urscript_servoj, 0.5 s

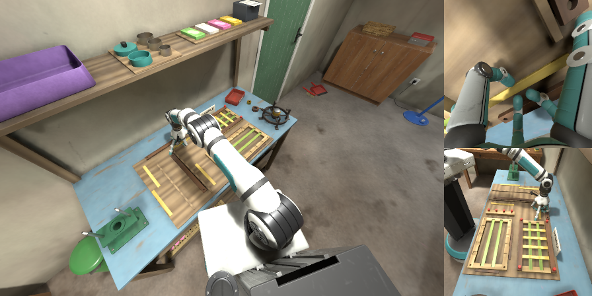R joints -21 76 48 0 55 -6, 726 257 16, 1 1 -100, 89 45 1, 28, tips 0 -22 132, 112 -36 129, 13 18 131, -13 18 132, -114 -37 128. Torso joints 785. Base. Camera 13 169 881, 56 -16 -81, -27 -96 0
servoj([-0.3668, 1.3202, 0.8420, 0.0023, 0.9637, -0.0967])
rq_move(209)
set_thumb([0.000, -0.022, 0.132])
set_index([0.112, -0.036, 0.129])
set_middle([0.013, 0.018, 0.131])
set_ring([-0.013, 0.018, 0.132])
set_little([-0.114, -0.037, 0.128])
set_torso([0.785])
set_base([0.000, 0.000, 0.0000])

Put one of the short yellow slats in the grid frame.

servoj([-0.3667, 1.3373, 0.8185, 0.0006, 0.9822, -0.0958])
rq_move(232)
set_thumb([0.000, -0.016, 0.132])
set_index([0.113, -0.036, 0.129])
set_middle([0.010, 0.014, 0.133])
set_ring([-0.008, 0.011, 0.132])
set_little([-0.113, -0.036, 0.129])
